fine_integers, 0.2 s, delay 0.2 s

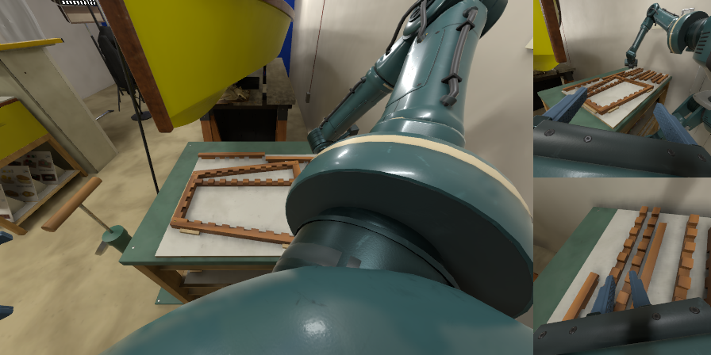R 162 -657 85, -29 -71 -65, -93 37 1, 24. L 446 97 216, -25 -97 -7, -94 26 -21, 110. Base. Head -53 43. Camera 79 -66 493, 44 -58 -69, -80 -60 0
16178,-65657,8472,13233,-19444,6021,2419,44589,9718,21639,9361,-15080,11471,11000,0,0,0,-9256,7582

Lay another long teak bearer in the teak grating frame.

13009,-68261,8404,9893,-20868,4503,2419,44592,9711,21637,9361,-15081,11469,11000,-1,0,0,-9252,7582
